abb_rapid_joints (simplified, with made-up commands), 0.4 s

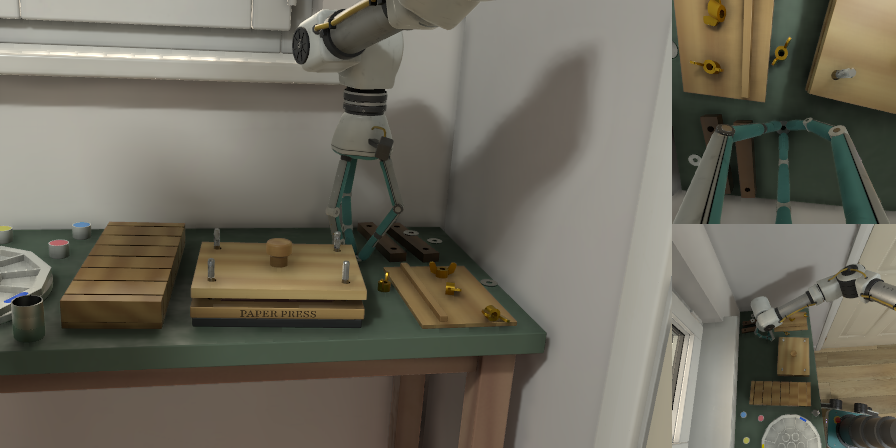R joints 49 49 -72 79 66 -71 -50, 575 -391 16, 0 0 -100, 17 99 0, 10, tips 0 -11 199, 10 5 200, -11 6 199. Torso joints 483. Base. Camera -451 -381 380, 95 2 -30, 4 -100 5
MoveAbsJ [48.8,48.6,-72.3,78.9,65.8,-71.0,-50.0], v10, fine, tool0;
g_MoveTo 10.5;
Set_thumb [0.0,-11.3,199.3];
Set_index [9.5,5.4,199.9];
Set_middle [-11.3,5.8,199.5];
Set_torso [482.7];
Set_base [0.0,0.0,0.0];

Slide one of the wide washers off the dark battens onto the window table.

MoveAbsJ [48.6,48.3,-72.3,78.4,65.8,-70.7,-50.3], v10, fine, tool0;
g_MoveTo 0.0;
Set_thumb [0.0,-6.6,197.8];
Set_index [2.1,0.9,197.2];
Set_middle [-4.7,2.3,196.9];
Set_base [-0.2,0.1,0.0];
